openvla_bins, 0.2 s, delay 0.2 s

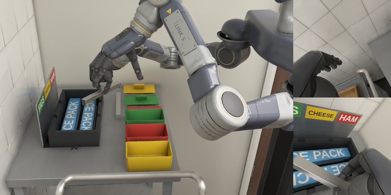R -173 -31 1255, -12 92 38, -79 -32 53, 7, tips 15 32 124, 15 61 126, 7 45 63, -10 42 56, -22 41 51. L -75 -52 836, -2 87 49, 98 -8 19, 96, tips 15 12 123, 21 -106 124, 4 -106 125, -13 -107 122, -28 -104 102. Base. Camera 754, 2 -87 -49

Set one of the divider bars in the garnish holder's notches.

112 119 137 128 153 143 0 128 128 128 128 128 128 128 128 128 128 128 128 128 128 128 128 128 128 128 128 128 255 128 128 128 128 128 128 128 128 128 128 128 128 128 128 128 128 128 128
